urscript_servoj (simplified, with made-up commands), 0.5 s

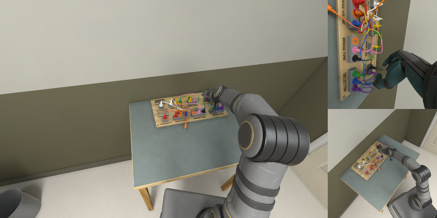R joints 5 22 4 98 22 11 -83, 623 -11 150, 45 -46 -77, 68 73 -5, 16, tips 14 20 90, 14 60 91, 5 36 62. Torso joints 541. Base. Camera 20 170 655, 69 10 -71, 15 -99 0
servoj([0.0856, 0.3824, 0.0742, 1.7085, 0.3756, 0.1939, -1.4471])
rq_move(206)
set_thumb([0.014, 0.020, 0.090])
set_index([0.014, 0.060, 0.091])
set_middle([0.005, 0.036, 0.062])
set_torso([0.541])
set_base([0.000, 0.000, 0.0000])

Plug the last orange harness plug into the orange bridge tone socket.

servoj([0.1949, 0.5344, 0.2444, 1.5061, 0.5570, 0.9155, -1.6760])
rq_move(205)
set_middle([0.005, 0.037, 0.063])
set_base([0.000, 0.000, 0.0001])
